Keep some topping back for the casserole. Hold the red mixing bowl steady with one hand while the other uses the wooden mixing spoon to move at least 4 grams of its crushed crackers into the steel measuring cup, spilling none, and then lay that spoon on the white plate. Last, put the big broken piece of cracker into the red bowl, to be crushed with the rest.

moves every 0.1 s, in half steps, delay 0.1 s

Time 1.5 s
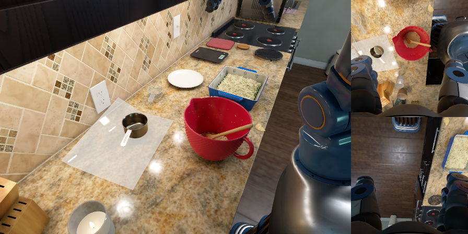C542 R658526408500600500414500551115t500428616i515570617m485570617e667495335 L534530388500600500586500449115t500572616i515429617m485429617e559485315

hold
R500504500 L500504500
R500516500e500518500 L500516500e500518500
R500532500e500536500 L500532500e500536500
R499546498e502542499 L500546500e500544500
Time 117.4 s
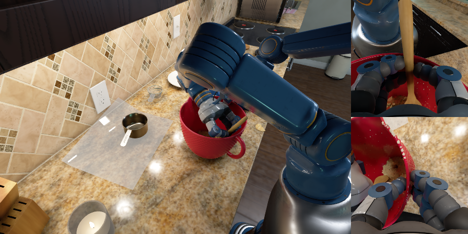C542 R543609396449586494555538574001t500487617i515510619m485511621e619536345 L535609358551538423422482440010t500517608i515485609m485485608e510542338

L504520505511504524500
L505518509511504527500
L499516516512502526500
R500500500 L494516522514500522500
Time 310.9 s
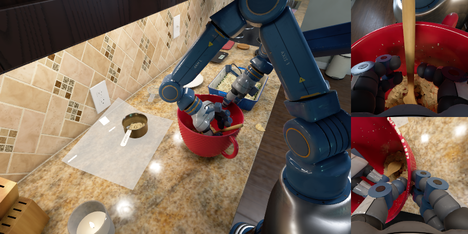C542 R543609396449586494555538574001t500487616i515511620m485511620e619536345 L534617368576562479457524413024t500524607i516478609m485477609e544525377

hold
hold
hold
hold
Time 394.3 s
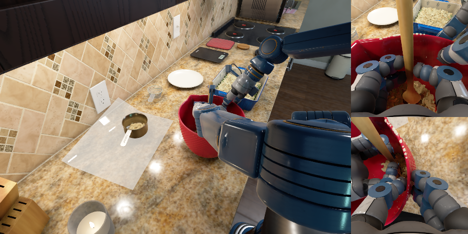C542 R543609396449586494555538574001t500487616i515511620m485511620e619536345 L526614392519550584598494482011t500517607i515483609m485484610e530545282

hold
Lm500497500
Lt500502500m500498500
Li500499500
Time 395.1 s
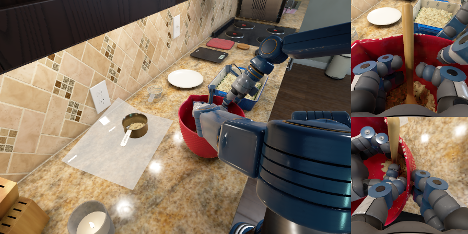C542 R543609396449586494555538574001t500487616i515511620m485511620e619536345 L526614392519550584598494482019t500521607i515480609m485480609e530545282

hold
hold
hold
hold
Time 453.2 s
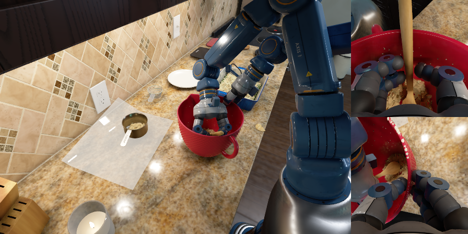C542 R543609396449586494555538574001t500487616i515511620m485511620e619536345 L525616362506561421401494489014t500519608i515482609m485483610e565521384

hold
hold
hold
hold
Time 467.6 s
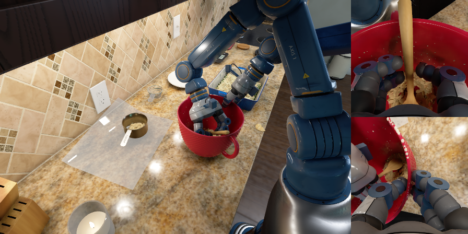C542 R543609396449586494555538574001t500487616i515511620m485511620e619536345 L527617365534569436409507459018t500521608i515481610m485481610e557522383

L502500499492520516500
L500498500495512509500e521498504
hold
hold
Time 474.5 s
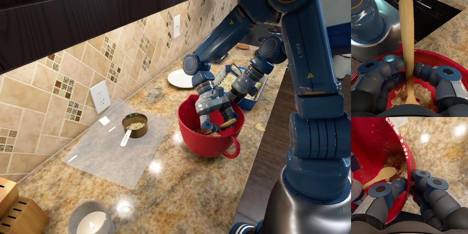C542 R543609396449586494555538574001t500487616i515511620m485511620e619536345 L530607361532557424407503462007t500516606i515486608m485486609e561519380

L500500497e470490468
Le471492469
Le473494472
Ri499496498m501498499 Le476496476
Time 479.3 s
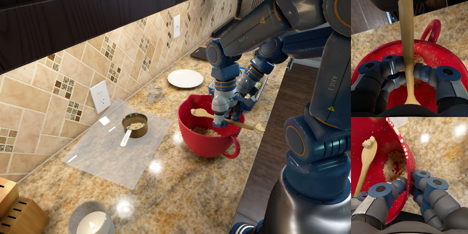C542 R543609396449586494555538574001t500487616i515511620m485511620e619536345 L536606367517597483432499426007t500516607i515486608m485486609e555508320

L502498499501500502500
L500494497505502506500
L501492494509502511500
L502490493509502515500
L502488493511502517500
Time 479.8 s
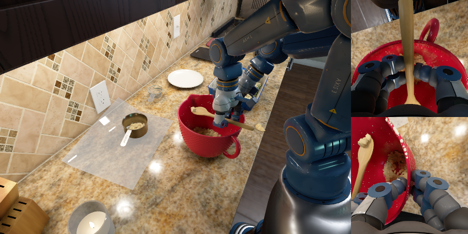C542 R543609396449586494555538574001t500487616i515511620m485511620e619536345 L536605366513598486432498427007t500516607i515486608m485486609e557509315

L501486494512502519500
L499486493512504519500
L497486492512504519500
L488488494511504517500
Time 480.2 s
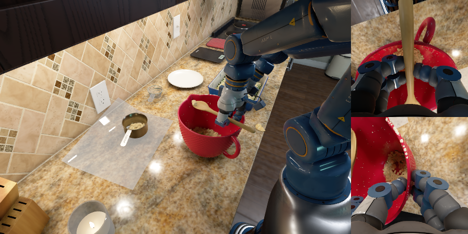C542 R543609396449586494555538574001t500487616i515511620m485511620e619536345 L536602365499600494431495428007t500516607i515486608m485486609e562510305

L465492497506506511500
L443496501504508505500
L434498503500508500500
L434496503499508498500t500493495m500508494
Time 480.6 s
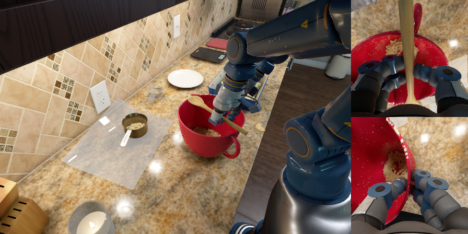C542 R544609396449586494555538574001t500487616i515511620m485511620e619536345 L529600364490600500428493431007t500516607i515486608m485486609e564511301

L434496503500508500500
L434498503500508500500
L434498503500508500500
L434496503500508500500
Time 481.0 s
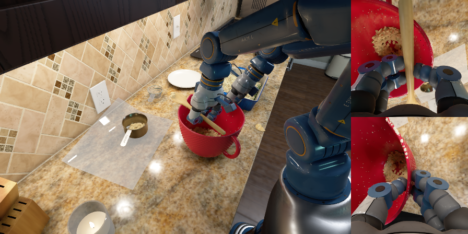C542 R543609396449586494555538574001t500487616i515511620m485512620e619536345 L514600365492600500424494435007t500516607i515486608m485486608e557511307

L434496503498508501500t500494497m500506497
L434498503498508501500t500496498i500503499m500502500
Ri499496498m501497499 L435498505500508500500t500498499i500501500
L435496505500508500500t500499500
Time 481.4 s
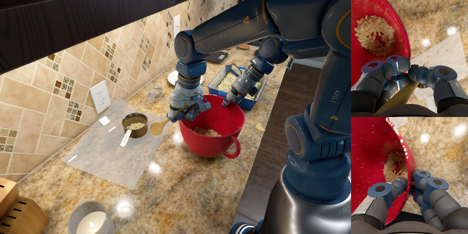C542 R543609396449586494555538574001t500487616i515511620m485512620e619536345 L499599366492600500420494440000t500509603i515492604m485493604e550512313

L434498503499508498500t500502502i500498502m500498502
L437504504499508498500t500502503i500498503
L441514505498506501500i500499502m500499502
L450528504496504501500t500500501i500501501m500501501
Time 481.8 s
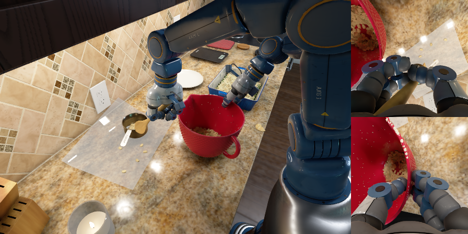C542 R543609396449586494555538574001t500487616i515511620m485511620e619536345 L485599366494600500416495446000t500509604i515492606m485492606e542514321

L467540503494504499500t500498499i500502500m500503500
L480546503494502499500t500497498i500503499m500504499
L487548500496500501500t500496497i500504498m500504498
L490550500496500501500t500496497i500504498m500504498
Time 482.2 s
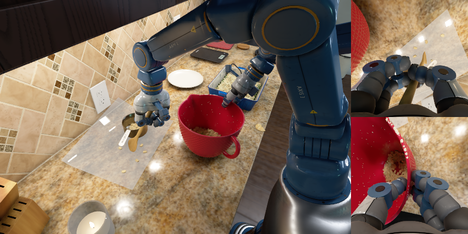C542 R543609396449586494555538574001t500487616i515511620m485511620e619536345 L477608367494600497415493448000t500509604i515493607m485493607e534518327

L491550502494500499500i500504499m500504499
L492546503493500498500
L494530502494500499500
L498510501496500501500t500497498i500503499m500503499
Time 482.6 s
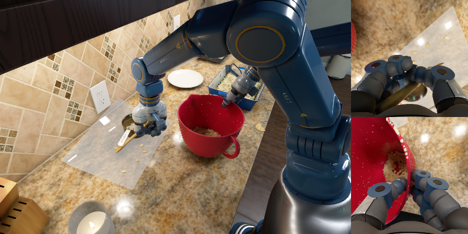C542 R543609396449586494555538574001t500487616i515511620m485511620e619536345 L474619368495600492415492449000t500507603i515495607m485495607e526523329

hold
Li500503499m500503499
Li500503499
hold
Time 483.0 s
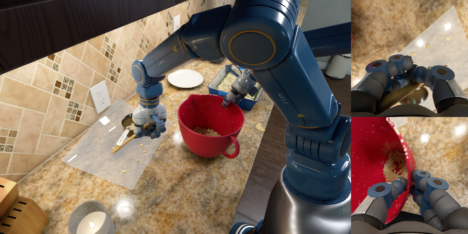C542 R543609396449586494555538574001t500487616i515511620m485511620e619536345 L474620368495599490415491449000t500507604i516496607m484496607e525524330

Lt500495497i499504498m501504498
hold
Lt500496498i499503499m501503499
L500500500t500494496i499505497m501505497
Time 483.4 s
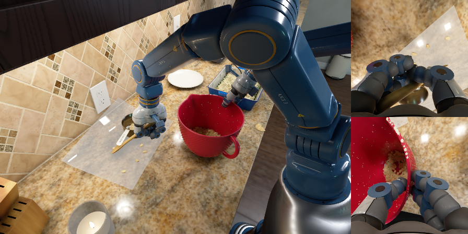C542 R543609396449586494555538574001t500487616i515511620m485511620e619536345 L474620368495599490415491449000t500507604i516497608m484497608e525524330

Lt500495496i499504497m501504497
Lt500496498i499503498m501503498
Lt500495498
Lt500500501i499500501m501499501
Lt500500501i499499501m501499501
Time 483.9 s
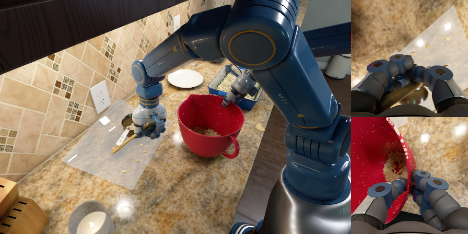C542 R543609396449586494555538574001t500487616i515511620m485511620e619536345 L474620368495599490415491449000t500506606i516496609m484497609e525524330

Lt500501501i499499501m501499501
hold
Lt500499500
Lm501501499
L499498493500506500500
Rt500506497i501496498m499498499 L498498484500514500500m501500500
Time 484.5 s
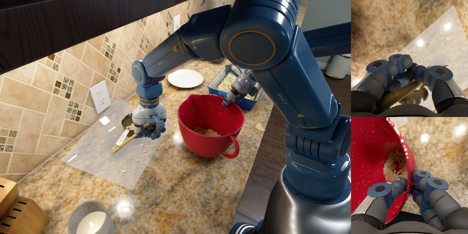C542 R543609396449586494555538574001t500487616i515511620m485511620e619536345 L474620368495599490415491449000t500507607i516495610m484495610e525524329

L499500476500518500500
L499500473500522500500
L497498470500524500500
L495498471500524500500
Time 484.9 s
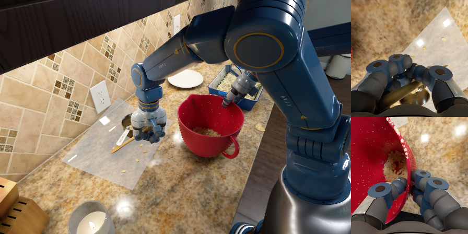C542 R543609396449586494555538574001t500487616i515511620m485511620e619536345 L474620363494599491409491460000t500507607i516495610m484495610e526523326

L495500474500522500500
L494500476500520500500m501501499
L496500478500518500500
L494502476500518500500
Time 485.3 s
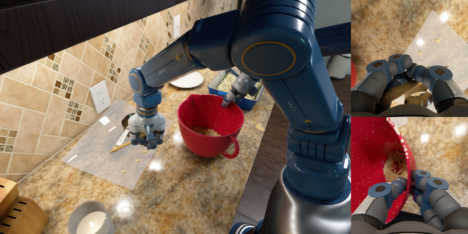C542 R543609396449586494555538574001t500487616i515511620m485511620e619536345 L472620357492599492403491477000t500507607i516495610m484495610e527524320

L492502473502522499500
L490502475502524499500
L491502472500522497500i499501499
L491504472502524496500
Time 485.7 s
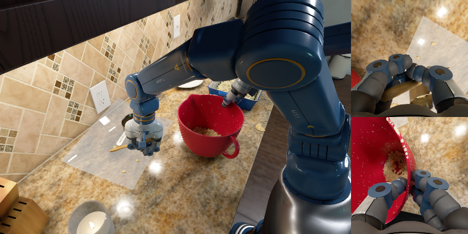C542 R543609396449586494555538574001t500487616i515511620m485511620e619536345 L471620352492599494401491493000t500507607i516495610m484495610e527525314

L489506473502524496500
L489508473502522496500
L492508473502522496500t500499499
L492510473502520496500
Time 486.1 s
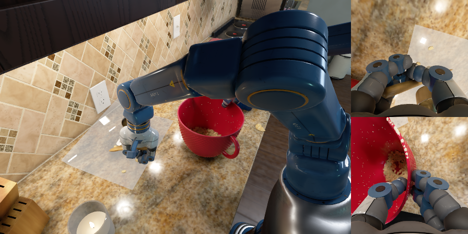C542 R543609396449586494555538574001t500487616i515511620m485511620e619536345 L469622346494600497401494510000t500507607i516495610m484495610e526530307

L492510476502518496500
L492508481500516497500i499502499m501502499
L496504488t500498499
L500502497500502500500
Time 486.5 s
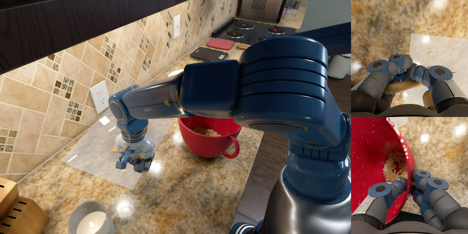C542 R543609396449586494555538574001t500487616i515511620m485511620e619536345 L467624341497600499403497524000t500507607i516495610m484495610e525534301

Lt500499500i499500500m501500500
Ri499496498m501497499 Lt500501500
Li499499500m501499500
Li499500500m501500500
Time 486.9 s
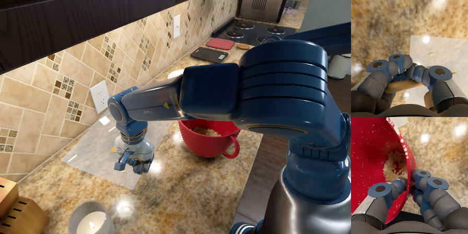C542 R543609396449586494555538574001t500487616i515511620m485511620e619536345 L467624340497600499403497525000t500507607i516495610m484495610e524534301

Lt500498498i499502498m501502498
Lt500496497i499504497m501504497
hold
Lt500497498i499503498
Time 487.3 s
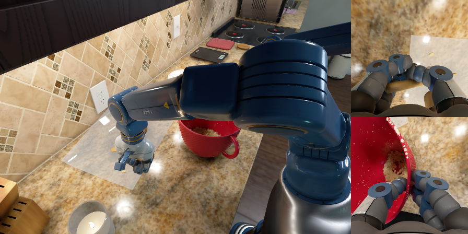C542 R543609396449586494555538574001t500487616i515511620m485511620e619536345 L467624340497600499403497525000t500506606i516495610m484495610e524534301

Lt500499499i499501499m501501499
Lt500500501i499500500m501501500
Lm501500500
hold
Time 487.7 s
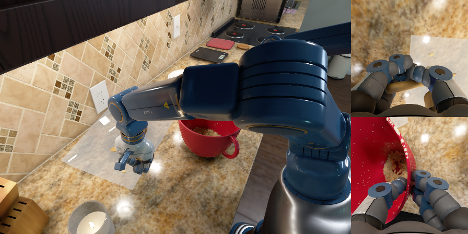C542 R543609396449586494555538574001t500487616i515511620m485511620e619536345 L467624340497600499403497525000t500506606i516495610m484495610e524534301

Li499500500
hold
hold
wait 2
L504510495502500499500
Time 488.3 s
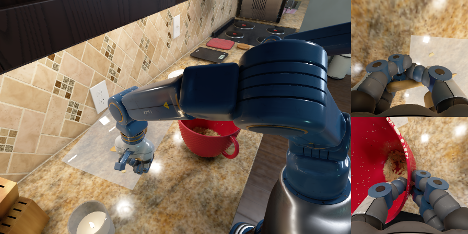C542 R543609396449586494555538574001t500487616i515511620m485511620e619536345 L467624340497600499403497525000t500506607i516494610m484495610e524534301

L508522491500500497500
L508526491
L507526492i499501499
L508528491500500497500
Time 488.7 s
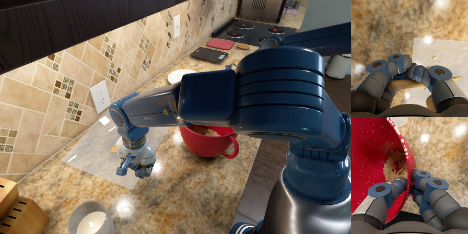C542 R543609396449586494555538574001t500487616i515511620m485511620e619536345 L468628339498600499403498525000t500506607i516494610m484495610e524536300

L509528493e493510498
L508528494502500499500t500500499e494508499
L506526495
L506526495t500499499i499502499m501502499
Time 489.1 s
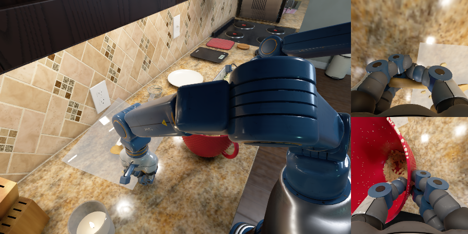C542 R543609396449586494555538574001t500487616i515511620m485511620e619536345 L469634337499600500403499525000t500506607i516495610m484495610e522538299

L505524496500500497500t500498498i499503498m501503498
L503514498
L502504499500500500500t500499499i499501499m501501499
Lt500499500i499501500
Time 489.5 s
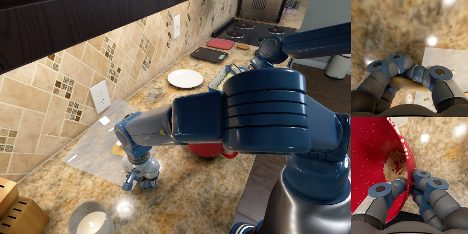C542 R543609396449586494555538574001t500487616i515511620m485511620e619536345 L470639336501600500403501525000t500506606i516495610m484495610e521541298

L500498500
Li499501499
Ri501496498m499498499 Lt500499500i499501500
Lt500501500i499500500m501500500
hold
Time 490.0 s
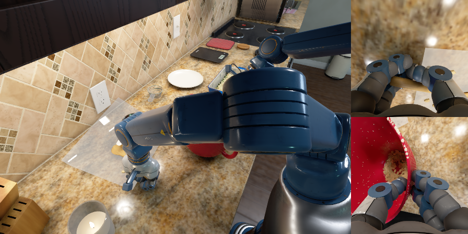C542 R543609396449586494555538574001t500487616i515511620m485511620e619536345 L470639336500600500403500525000t500506607i516495610m484495610e521540298

hold
Lt500498499i499502499m501502499
Lt500497498i499502498m501503498
Lm501502498
